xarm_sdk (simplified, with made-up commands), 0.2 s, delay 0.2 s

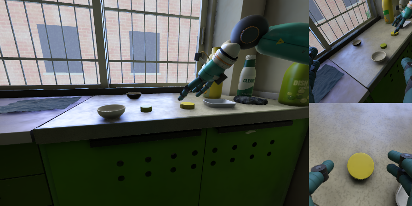R 479 -399 57, 68 3 -73, 15 -98 10, 85, tips 0 -51 145, 12 50 147, -12 50 147. L 442 134 241, 50 -85 -18, -82 -40 -41, 126, tips 0 75 145, 12 -74 147, -12 -74 147. Camera 169 -49 127, 83 -51 -23, -52 -85 0
right.set_servo_cartesian([478.8, -398.8, 56.6, 172.3, -42.6, 14.0])
right.set_gripper_position(570)
right.move_thumb(0.0, -51.3, 145.2)
right.move_index(11.5, 50.3, 146.7)
right.move_middle(-11.5, 50.3, 146.7)
left.set_servo_cartesian([441.5, 133.7, 241.1, -114.2, -63.5, -127.5])
left.set_gripper_position(850)
left.move_thumb(0.0, 75.1, 145.4)
left.move_index(11.5, -74.1, 146.5)
left.move_middle(-11.5, -74.1, 146.5)

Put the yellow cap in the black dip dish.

right.set_servo_cartesian([482.9, -399.6, 48.1, 172.3, -42.6, 14.1])
right.set_gripper_position(451)
right.move_thumb(0.0, -40.8, 145.2)
right.move_index(11.5, 39.8, 146.7)
right.move_middle(-11.5, 39.8, 146.7)
